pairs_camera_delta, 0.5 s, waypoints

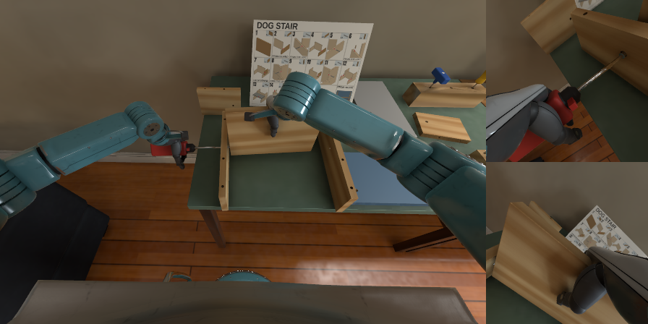R 81 -104 583, -2 53 85, 2 -85 53, 11, tips 8 23 123, 21 49 125, 5 50 125. L -204 -2 664, 10 81 58, 5 57 -82, 0, tips 18 -25 125, 20 -40 107, 6 -31 87. Base. Camera 1366, 0 -56 -83

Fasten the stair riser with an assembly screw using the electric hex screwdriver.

R: position x=-10 y=+7 z=+1 rotation rx=-1.5 ry=-0.5 rz=-0.5 grip=-11 thumb thumb_x=+11 thumb_y=+44 thumb_z=-21 index index_x=-3 index_y=-29 index_z=-18 middle middle_x=+0 middle_y=-16 middle_z=-10 | L: position x=+12 y=-3 z=-2 rotation rx=+1.1 ry=-0.5 rz=+1.5 grip=+1 thumb thumb_x=+4 thumb_y=-19 thumb_z=-3 index index_x=+0 index_y=+6 index_z=-4 middle middle_x=+1 middle_y=+7 middle_z=-15 | base forward=+0 left=+0 turn_left=+0.0
